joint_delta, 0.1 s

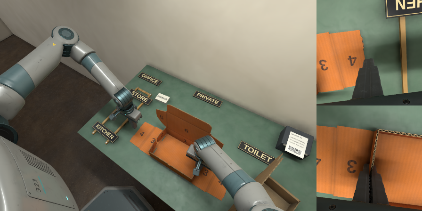R joints 79 38 -116 99 75 -60 56, 562 -225 15, 0 0 -100, -19 98 0, 2. L joints 89 33 -126 115 71 -58 98, 486 169 54, 0 0 -100, -17 99 0, 0. Torso joints 814. Base. Camera 287 -339 946, 35 46 -81, 71 -70 -9

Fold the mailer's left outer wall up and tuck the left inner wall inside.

R494496498491498503498498 L476504505487482500499500 T499 B500500500
